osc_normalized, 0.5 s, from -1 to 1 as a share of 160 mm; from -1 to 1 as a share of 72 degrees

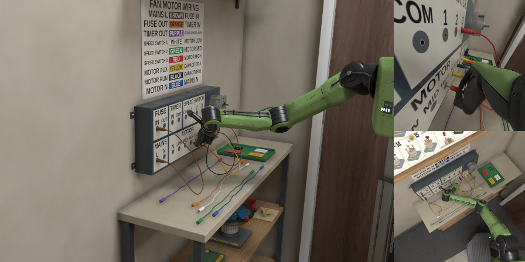R 389 -683 149, 18 -42 -89, -86 -51 7, 0, tips 18 36 106, 19 57 108, 6 44 64, -10 43 57. Base. Camera 1308 675 647, -54 -80 -25, -83 55 2

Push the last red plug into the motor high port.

[0.025, -0.044, -0.001, 0.001, -0.007, 0.000, 1.00, 0.000, 0.000, 0.000, 0.000, 0.000, 0.000, 0.000, 0.000, 0.000, 0.000, 0.000, 0.000, 0.000, 0.000, 0.000]
